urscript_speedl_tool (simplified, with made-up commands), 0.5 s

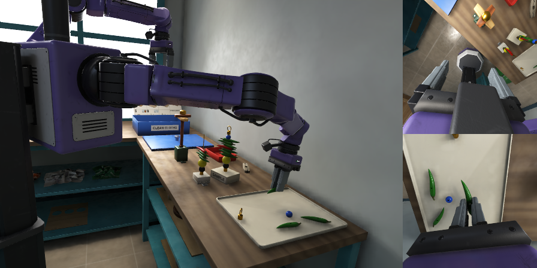R 281 347 765, -16 98 -9, -51 0 86, 14. L -182 -18 1118, 0 100 0, 81 0 -58, 94. Base. Camera 426, 1 23 97, 100 -6 0

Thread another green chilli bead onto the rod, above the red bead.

right: speedl(in_tool([0.082, 0.176, -0.091, 0.22, 0.00, -1.09]), a=5)
right: rq_move(230)
left: speedl(in_tool([0.000, 0.000, 0.000, 0.00, 0.00, 0.00]), a=5)
left: rq_move(0)
set_base([0.000, 0.000, 0.000])
